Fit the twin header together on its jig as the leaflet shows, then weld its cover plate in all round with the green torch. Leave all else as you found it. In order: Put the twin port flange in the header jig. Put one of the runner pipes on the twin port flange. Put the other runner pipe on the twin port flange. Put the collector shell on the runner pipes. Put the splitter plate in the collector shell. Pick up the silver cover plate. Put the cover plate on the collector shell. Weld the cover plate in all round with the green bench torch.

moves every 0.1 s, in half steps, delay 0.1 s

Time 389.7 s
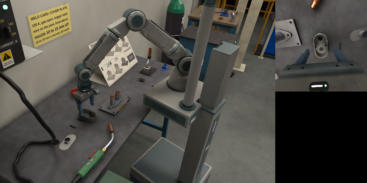C535 R442705495500600500451500413082e501589527

hold
R500500500
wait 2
R500518502
R502536502500502502500
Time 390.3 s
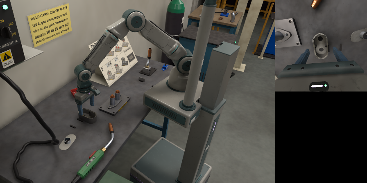C535 R442706495500600500451500413082e500590527

R502548502
R502546502e482526498
R500538500e484524498
R500528500e488518497
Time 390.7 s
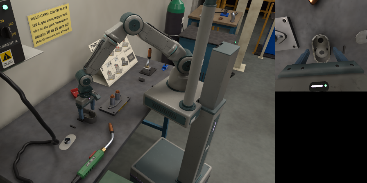C535 R442715495500600500451500413082e497594526

R500514500e494508497
Re498502500
hold
R502500500500500500464
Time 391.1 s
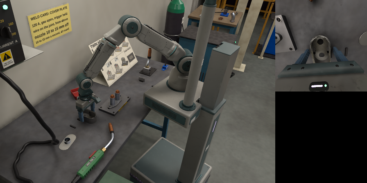C535 R442718495500600500451500413082e496597525

hold
hold
hold
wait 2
R500480500
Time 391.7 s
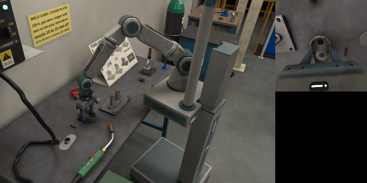C535 R442718495500600500451500413058e496597525

R500462502502504500500
R506444505500516500500
R511438509500530500500
R515438514500536500500
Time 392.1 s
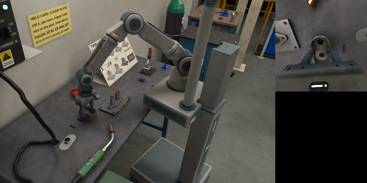C535 R443711496500600500444500417058e499593526

R516444516500536500500
R518450518500536500500
R520454520500538498500
R524458523500538498500
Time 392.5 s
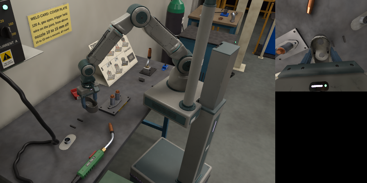C535 R446700499500600500424500435058e506584526

R526462525500538500500
R526468525500536500500
R528472525500536500500
R531476527500536500500
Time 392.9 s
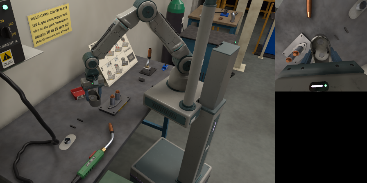C535 R451692504500600500409500458058e513577527

R533478532500538500500
R535484534500538498500
R535488534500536498500
R538494536502536500500
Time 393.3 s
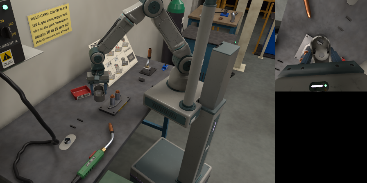C535 R458689510501600500401501484058e520571529

R542496539502536500500
R546496543500536500500
R546498545500536500500
R549500549500536498500
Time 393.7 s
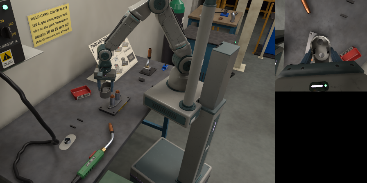C535 R467688519500600500401500511058e526567530

R547504547500536498500
R540508538502538500500
R529512527502536500500
R515514514500526500500
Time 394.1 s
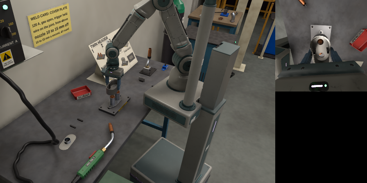C535 R476690527501600501407501537058e532564533

R506516505500516500500
R502512502
R500506500
R500502500
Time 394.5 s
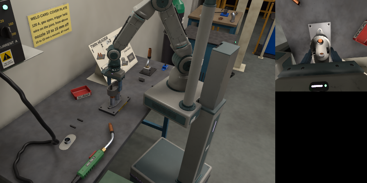C535 R477693529501600501411500546058e531564532

hold
hold
R502498500
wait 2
R500498500
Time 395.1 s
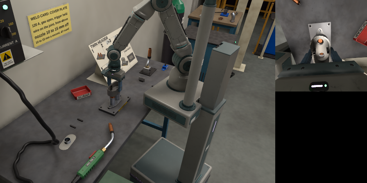C535 R477694529501600501411500546058e530565532

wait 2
R502506498
R502514498500502500500
R502518498
R500516500
R500514500
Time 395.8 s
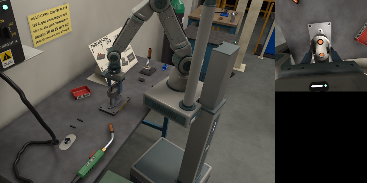C535 R477696528501600501412501547058e528566531

R500512500
R500508500
hold
hold
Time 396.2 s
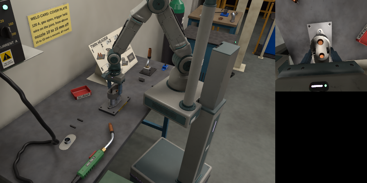C535 R477699528501600501412500547058e526567531

R500498500
hold
hold
hold
R500500500500500500512
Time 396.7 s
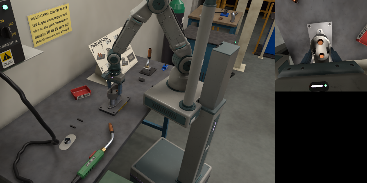C535 R477699528501600501412500547058e526567531

hold
hold
hold
R500492500
R500472500
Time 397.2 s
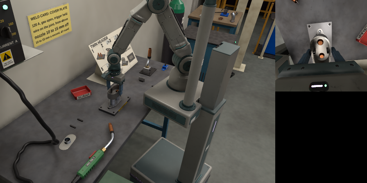C535 R477699528501600501412500547070e526567531

R505458507500494500500
R516460524500482500500
R526470541500472500500
R531480551500466500500
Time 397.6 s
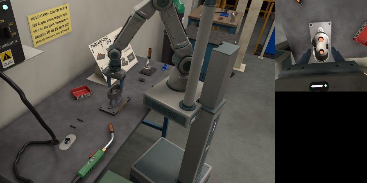C535 R479692530501600501409500542070e532563533

R532490556500462500500
R534500558500462500500
R534506558500462500460
R534510558500462500460
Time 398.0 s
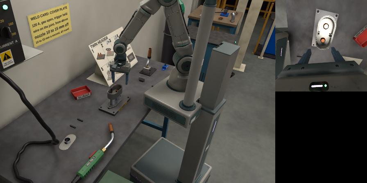C535 R485689541500600501401500517070e538560540

R536514560500464498462
R534516560500464498500
R534518558500462500500
R534518558500462500500
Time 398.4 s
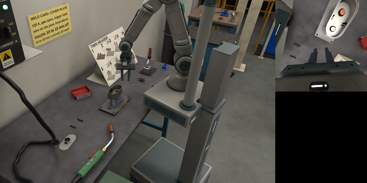C535 R493692554501600500401501490027e540560546

R536516558500462500500
R534516558500462500500
R534516558500462500500
R536516558500462500500
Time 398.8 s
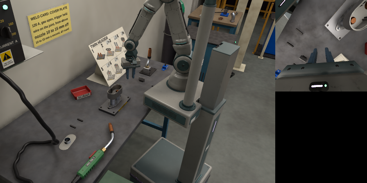C535 R500696566500600500407500463027e541560553

R534516560500464500500
R534516558500464500500
R534518558502462500500
R536518558502462500500
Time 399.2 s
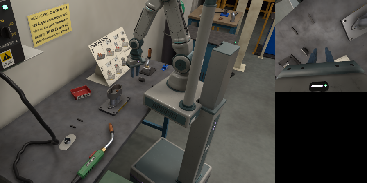C535 R507699578500600500420500440027e542561561

R534516558500462500500
R534516558500462498500
R532514556500464498500
R529512547500470500500
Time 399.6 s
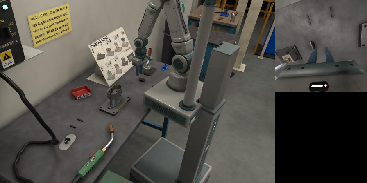C535 R514703590500600500440500420027e543563571

R523510535500478500500
R510508519
R501506506
R500504500502500500500
